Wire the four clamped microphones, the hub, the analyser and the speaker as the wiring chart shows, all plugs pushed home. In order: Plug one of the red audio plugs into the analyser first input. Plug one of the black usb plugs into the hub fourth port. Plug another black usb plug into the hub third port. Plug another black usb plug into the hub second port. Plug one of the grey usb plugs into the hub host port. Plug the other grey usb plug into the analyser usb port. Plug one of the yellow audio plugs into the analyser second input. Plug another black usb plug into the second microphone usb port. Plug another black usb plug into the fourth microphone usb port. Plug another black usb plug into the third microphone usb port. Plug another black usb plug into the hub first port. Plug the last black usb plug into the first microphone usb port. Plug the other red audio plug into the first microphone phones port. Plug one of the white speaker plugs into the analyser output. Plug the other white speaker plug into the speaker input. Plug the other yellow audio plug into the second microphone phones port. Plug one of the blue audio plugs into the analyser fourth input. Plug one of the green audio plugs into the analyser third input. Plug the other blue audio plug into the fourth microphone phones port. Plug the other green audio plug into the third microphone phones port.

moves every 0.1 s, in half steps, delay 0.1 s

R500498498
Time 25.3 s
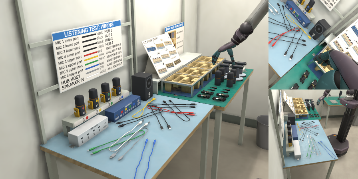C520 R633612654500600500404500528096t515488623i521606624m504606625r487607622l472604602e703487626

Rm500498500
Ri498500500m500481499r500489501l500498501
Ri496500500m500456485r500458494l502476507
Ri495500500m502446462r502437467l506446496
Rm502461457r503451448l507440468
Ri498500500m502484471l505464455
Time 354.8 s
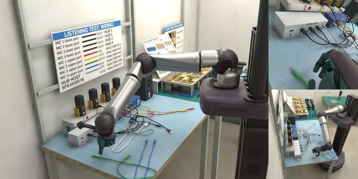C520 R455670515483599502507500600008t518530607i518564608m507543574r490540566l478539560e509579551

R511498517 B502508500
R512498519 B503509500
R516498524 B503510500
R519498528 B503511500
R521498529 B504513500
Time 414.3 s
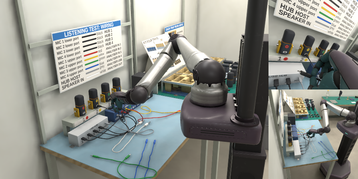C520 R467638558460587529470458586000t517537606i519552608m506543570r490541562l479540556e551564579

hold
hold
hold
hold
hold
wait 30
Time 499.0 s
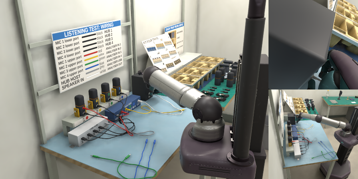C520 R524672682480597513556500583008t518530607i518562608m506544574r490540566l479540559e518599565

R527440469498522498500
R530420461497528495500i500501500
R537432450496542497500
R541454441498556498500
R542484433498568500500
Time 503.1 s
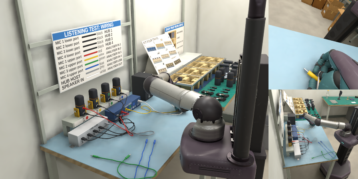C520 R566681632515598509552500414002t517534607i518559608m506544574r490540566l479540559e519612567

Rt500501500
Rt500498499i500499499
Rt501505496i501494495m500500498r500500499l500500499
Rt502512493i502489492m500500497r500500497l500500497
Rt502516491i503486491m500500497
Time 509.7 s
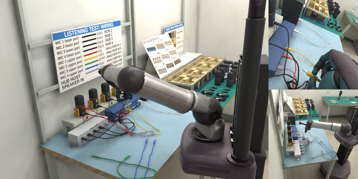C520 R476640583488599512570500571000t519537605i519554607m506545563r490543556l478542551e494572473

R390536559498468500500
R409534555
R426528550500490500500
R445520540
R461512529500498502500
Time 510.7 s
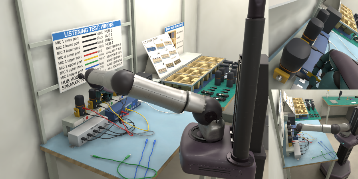C520 R448647597487599508552500585000t519537605i519554607m506545563r490543556l478542551e487581492

hold
hold
R504498503
R503498505
hold
Rt501515492
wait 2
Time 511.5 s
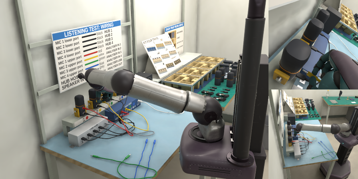C520 R448647598486599508552500585000t518537605i519554607m506545563r490543556l478542551e487581492

R502500500500496500500
R500502500500490498500
R498502502500486498500
R495500503
R495498505
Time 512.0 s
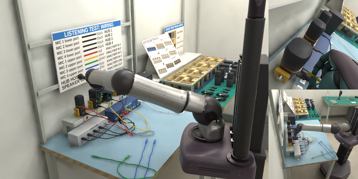C520 R448647598487599507547500588000t518537605i519554607m506545563r490543556l478542551e487580492

R495498505
R493498507
R493500507
R495500505
hold
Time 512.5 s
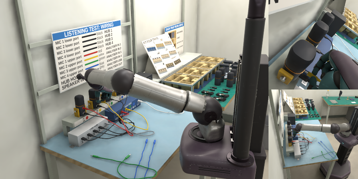C520 R447647599487599507547500588000t518537605i519554607m506545563r490543556l478542551e487581494

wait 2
R498498502498502500500
R493498503498506500500
R491496502500510500500
R491498504500512500500
R489498506500510500500
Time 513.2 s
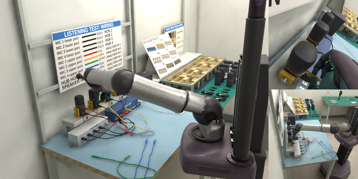C520 R446647599487599507550500587000t517537605i519554608m506545563r490543556l478542551e486583495

R491500506500508500500
R491498506
R488498508
R486498507
R484500509
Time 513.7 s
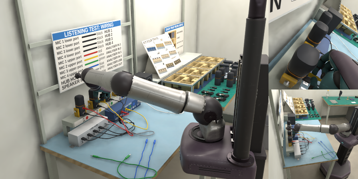C520 R445647600488599508554500584000t516537605i519554608m506545563r490543556l478542551e486584497

hold
R486500507
hold
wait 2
R496500501
R500500498t505511494i503488492
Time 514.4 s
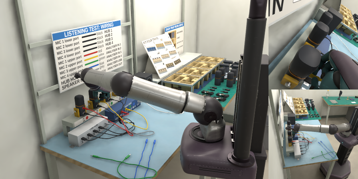C520 R444647600488599508554500584000t514537605i519555608m506545563r490543556l478542551e485585498

R503500496t502504498i501495498
Rt500499500i500501500
Rt499497501i499503500
R500500500t499495501i499505500
hold
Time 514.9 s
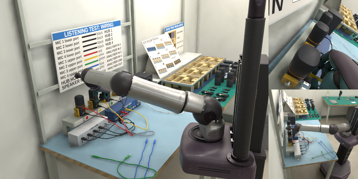C520 R444647600487599508554500584001t513535605i518557608m506545563r490543556l478542551e486584497

Rt500498500i499503500m500500501
Rt503501500i500502500m500499505r500498504l500499501
R504498499t503501500m500500506r500499504l501498505
R511498494t503500501m500500506r500497504l500499504
R521500486502500502500m500500506r500499505l500499503
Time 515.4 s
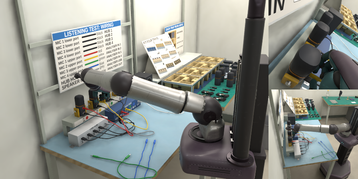C520 R444647600488599508554500584005t515533606i518561608m506544567r490541559l479540553e486584497

R528500481501500504500m500499504r500499505l500500502
R531500480503500505500t501500500m500500503r500501503
R523498486r500500502l500500502
hold
Rl500500502
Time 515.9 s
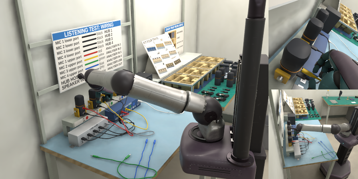C520 R448647597485598509553500585006t517532607i518562608m506544574r490540565l478540557e487581491

hold
hold
Rt500505500i500495500l501499501
hold
Ri501495500
Ri501494500
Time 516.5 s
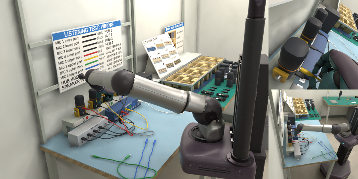C520 R449647596485598510553500584000t517536607i518558608m506544574r490540566l479539560e487581491

Rt500501500
Rt500497499i500499499
Rt501506496i501493495m500500499r500500499l500500499
Rt502513492i503487491m500500497r500500497l500500497
Rt502517490i503484489l501500497
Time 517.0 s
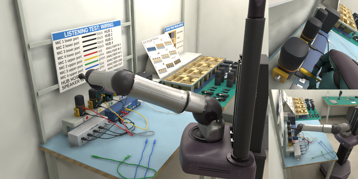C520 R449647596485598510554500584000t518536606i519553607m506544573r490540566l479539559e487581491

Rm500500497r500500497
R500500500i503485490m500500497r500500497l501501497
R495498503m500500497r500500497
R491498506t502516491m500500497r500500497l500500498
R488498508m500500497r500500497l500500498
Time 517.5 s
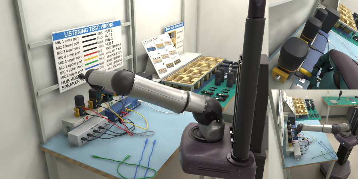C520 R449647596486598510554500584000t518538605i520552607m506544568r490540561l479540555e487581491

R484498509
R481496510i503484489m500500497r500501498l500501498
R481498510
R486498509
Rt504516490m500501499r499501499l500501499
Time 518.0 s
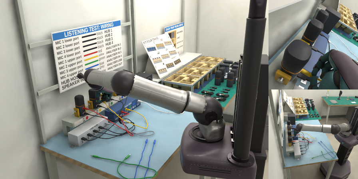C520 R447647598486599510554500584000t516539605i519552607m507544564r491540557l479540552e487582493

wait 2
Rr500502499
R493498503
R498500500
R500500498t504514491i503486490m500500501r500500501l500500501
R500500498t502507496i501495495m500499505r500499504l500500503
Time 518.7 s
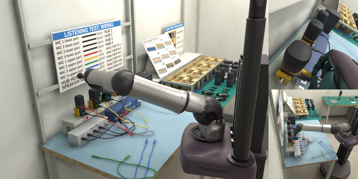C520 R447647598485598510554500584000t516539605i519552607m507545563r490543556l478541551e487582493

Rt501497501i499505499m500498506r500498508l501498507
Rt501493502i499509500m500499509r500499506l500498504
R502498500t502492503i499509501r500500502l500499502
Rt501495500m500501504r500500502l500500502
Rt500499500i500501501
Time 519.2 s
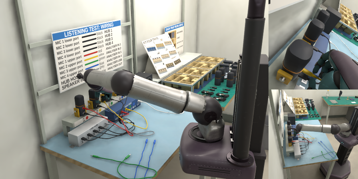C520 R447647597485598510553500585006t518532607i518562607m507543573r490541563l478539557e487581492

Rt500501499i500499500
R504490499r500500502l500500501
R509476494r500499501
R522458482500506500500t500498500i500502500l501500501
R540446465500512502500
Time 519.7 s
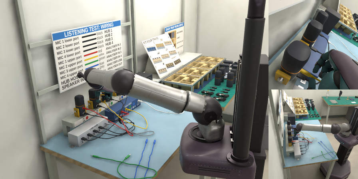C520 R448645597486598510554500584006t518532606i518562608m507544574r490540566l478539559e487581492

R561444441500520502500
R584448419498530500500
R600462402498540500500e530474404
R611478390498550500500
R611500386500558500500
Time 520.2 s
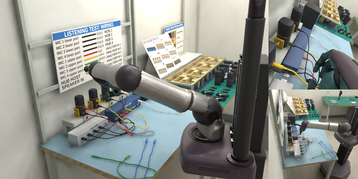C520 R462635583487598512568501573008t518530606i518564608m507544574r490540566l479539559e492573479

R609520388500566500500
R604536393498570498500
R599546396498572498500
R596552399498572498500
R594554399498572498500
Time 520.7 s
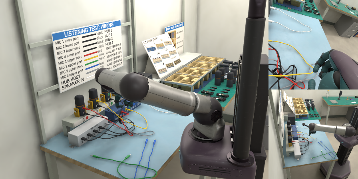C520 R485642559493598517595501531009t518530606i518564608m507544574r490540566l479539559e497576459

R589550404498572498500
R584542411498570500500e503530468
R570550427498566500500
R552576445498560500500
R536596463498552500500
